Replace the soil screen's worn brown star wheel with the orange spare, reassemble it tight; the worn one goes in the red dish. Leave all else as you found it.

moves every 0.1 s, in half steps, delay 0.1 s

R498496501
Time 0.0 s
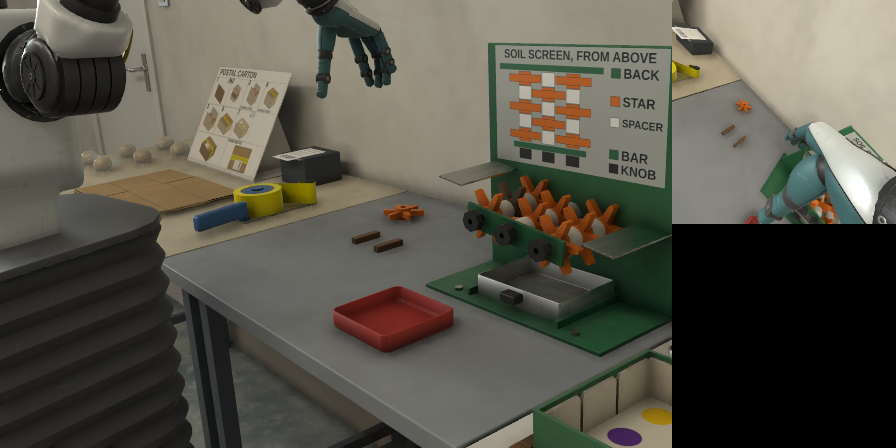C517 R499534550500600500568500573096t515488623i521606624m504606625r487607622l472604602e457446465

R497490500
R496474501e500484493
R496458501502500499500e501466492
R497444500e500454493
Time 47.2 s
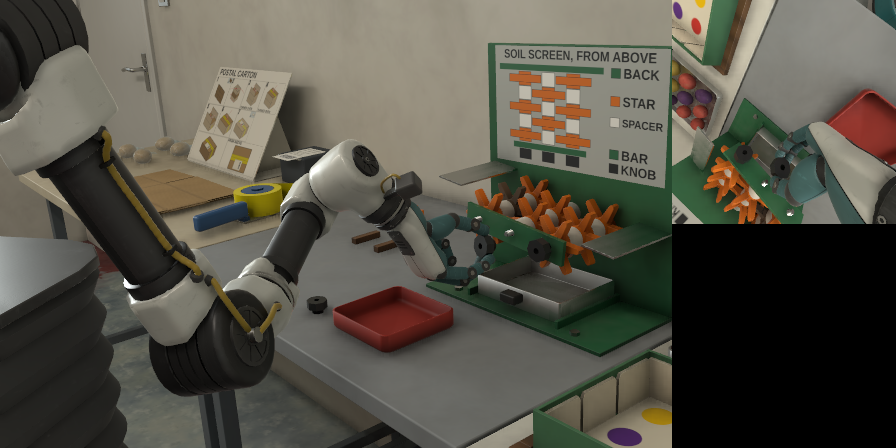C517 R539586497588519544492597476023t515526624i524564625m506564625r490542556l478542551e460578422

R467504475525530556500m500490496r500501500
R468506473521528554500
R471506474517526552500
R471508474514526549500
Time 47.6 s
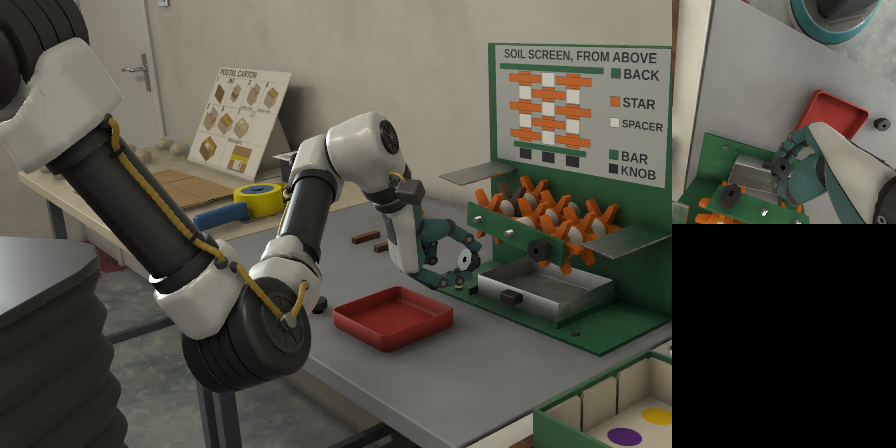C517 R533589492583545532453588498023t515526624i524564625m506564625r490543556l478542551e470574416

R471508474511526549500
R473510473508524549500
R473510473505522548500
R472512471504524549500
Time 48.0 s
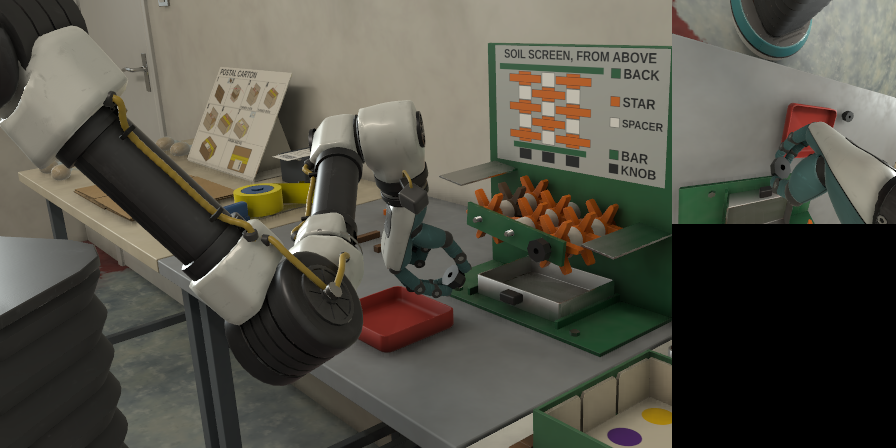C517 R527592486569568524428568515023t515526624i524564625m506564625r490543556l478542551e483565406

R469514471500524552500
R469518468499524553500
R467520465494524554500
R466524463493524555500
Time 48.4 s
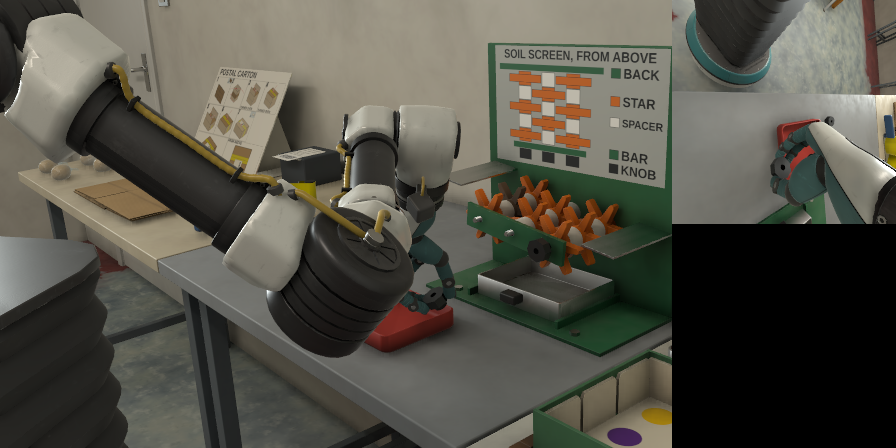C517 R520596480545588514413540528023t515526624i524564625m506564625r490543556l478542551e493553396

R464528464491522553500
R464532464489518550500
R472534471489512540500t501514496i499493498m500493497
R479536481493508527500
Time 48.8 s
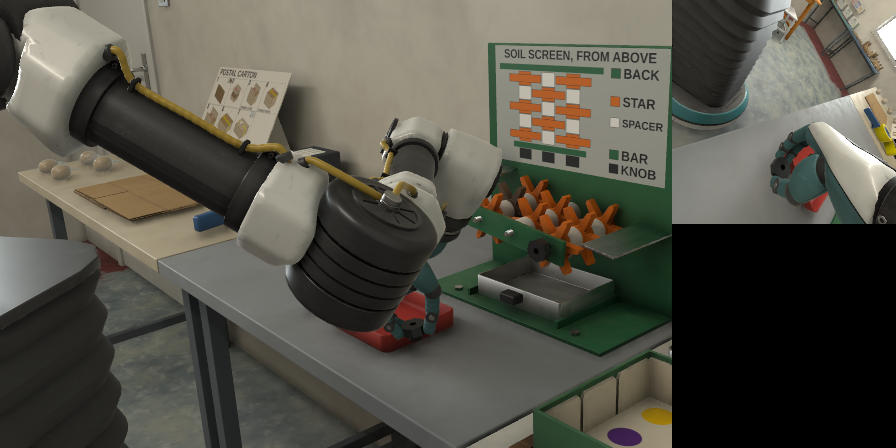C517 R512602472513599504409510539023t515526624i524564625m506564625r490543556l478542551e497546392

R489534491497504512500
R493528497498502504500
R497518500t500508498i499497499m500496499
R497506500500504500500t500500501i499500500m500499500
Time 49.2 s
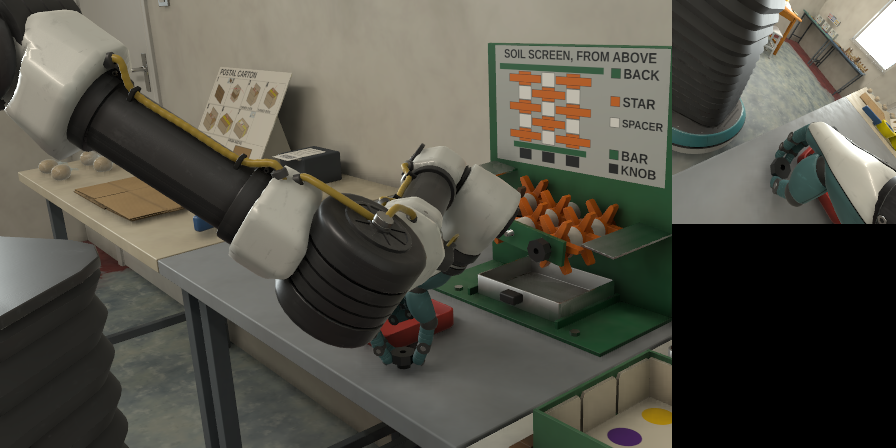C517 R509610469500600500410500543024t515526624i524564625m506564625r490543556l478542551e494551393

Rt500498500i500502500m500502500
Rt500497500i500504500m500504500
Rt500494500i500510500m500510500r500499502l500499501
Rt500495500r500500504l501498505
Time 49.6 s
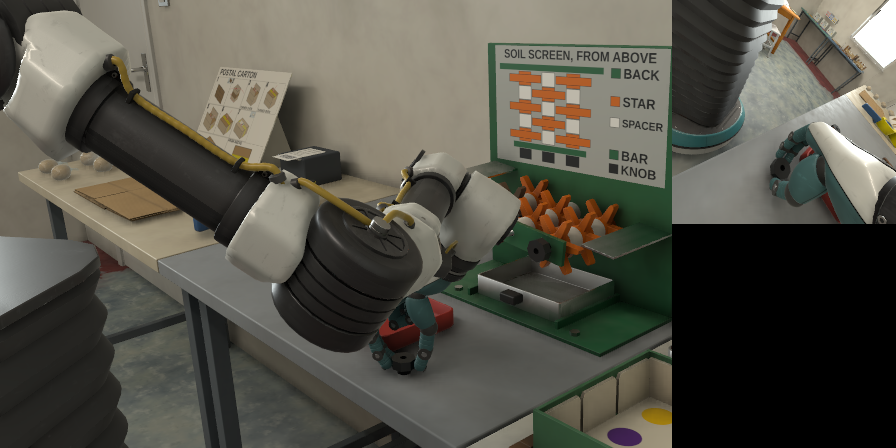C517 R509611469500600500410500544029t515523624i524566625m506567625r490543556l478542551e494551393

Rt500498500i500505500m500505500r500499504l500499504
R498494501l500499503
R498478501r500497504l500499504
R504458502500500497500r500498505l501499504
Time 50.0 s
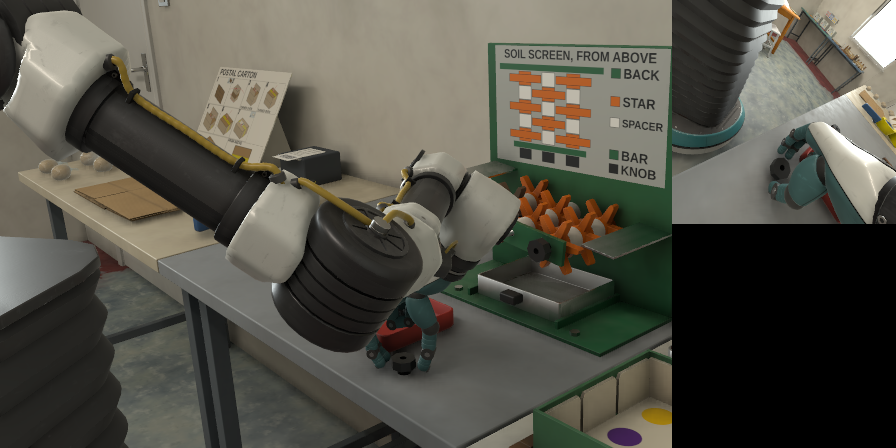C517 R509611469500600500410500544041t515519624i524574625m506575625r490542560l478540555e494551393

R524444510503504488500l501500503
R546442519507506475500
R562446527513508456500r500500501l500500501
R567456531515508442500
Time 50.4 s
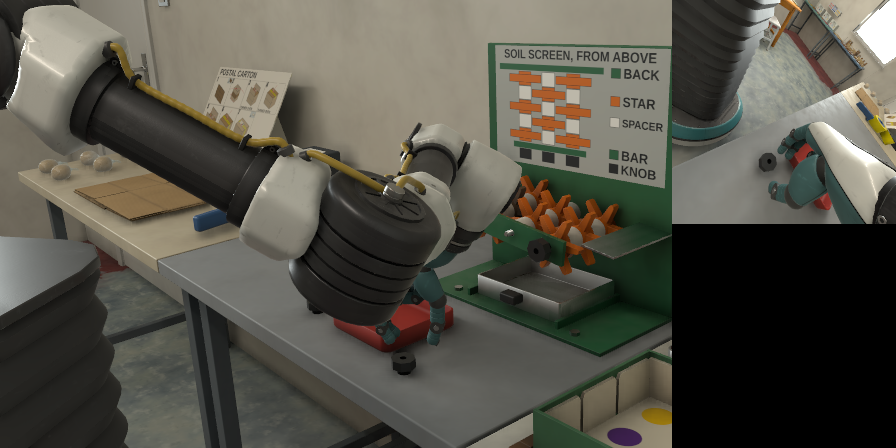C517 R514602471508600502412506546041t515519624i524574625m506575625r490540565l479539559e499544391

R563464529519504434500
R556470526520500436500
R548476522519496437500
R541482520518492440500
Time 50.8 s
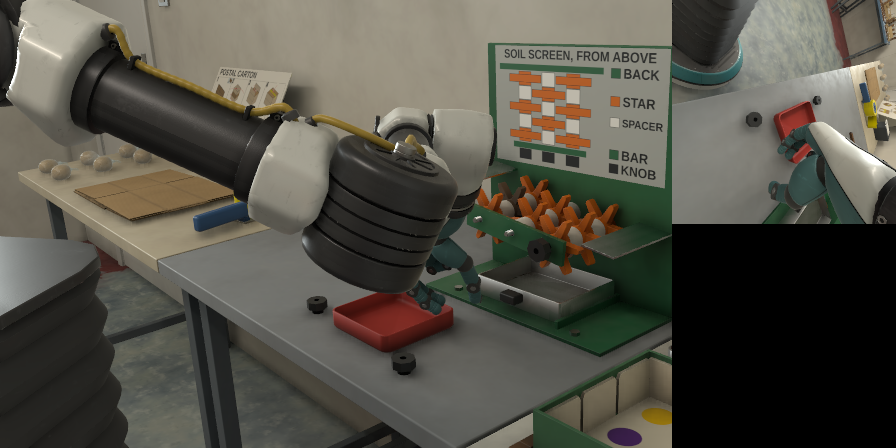C517 R529594477547587513422535552041t515519624i524574625m506575625r490540566l479539560e501536386

R538488519518488443500
R537488517517484441500
R539490516515482439500
R542490517516478437500
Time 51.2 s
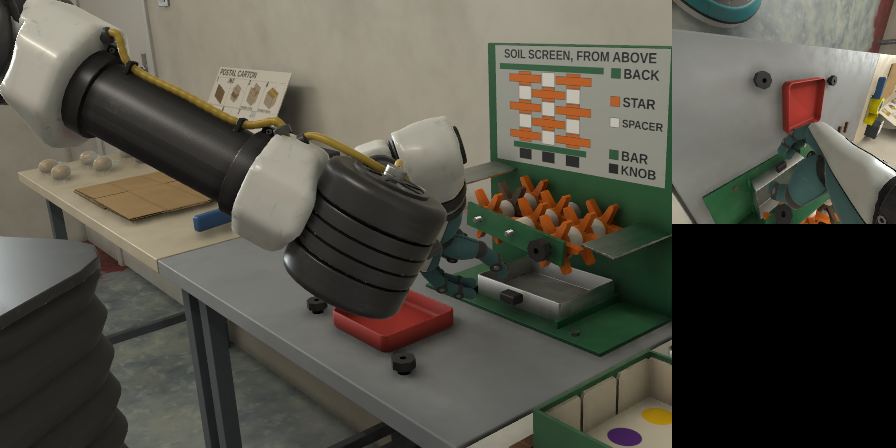C517 R538590482576560527437557552041t515519624i524574625m506575625r490540566l479539560e497541382

R544492517515472435500
R544492517513468436500
R547494520511468443500
R548494522509474454500t500505500i500495500m500495500
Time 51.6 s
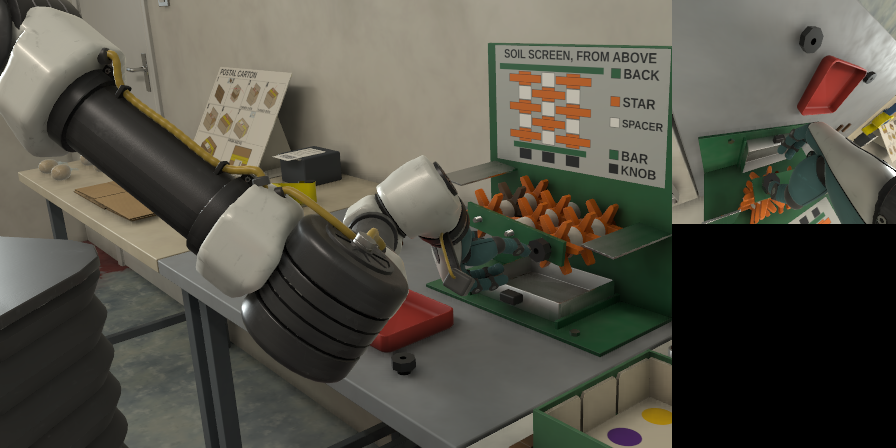C517 R548587486586520546456575550041t515519624i524574625m506575625r490540566l479539560e489551380

R541496522505484472500
R531498519t500505500i500495500m500495500
R518496514502498499500t500504500i500495500m500495500
R506496505502500503500t500504500i500495500m500495500
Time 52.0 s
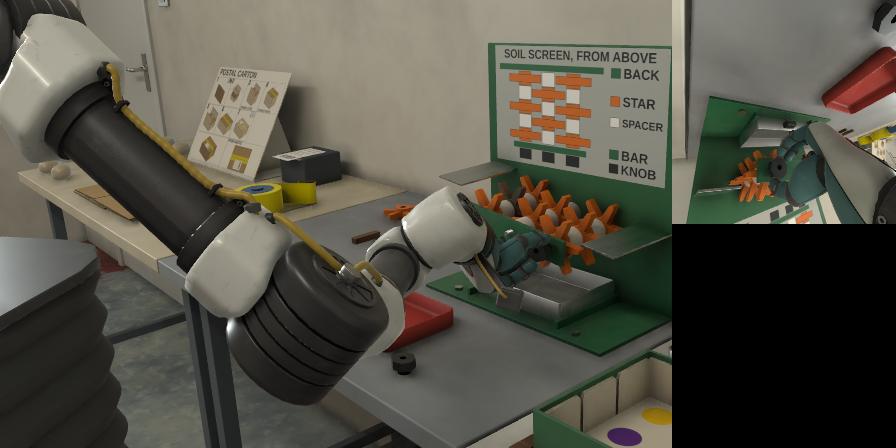C517 R556586490582500557467581548031t515524624i524569625m506570625r490540566l479539560e486557384

Rt500504500i500495500m500495500
R497496500t500499500i500500499m500497500
Rt502521494i499489497m500490496r500500499l500500499
Rt505541481i497479492m499481490r500500497l501500497
Rt508552469i496471488m499474485
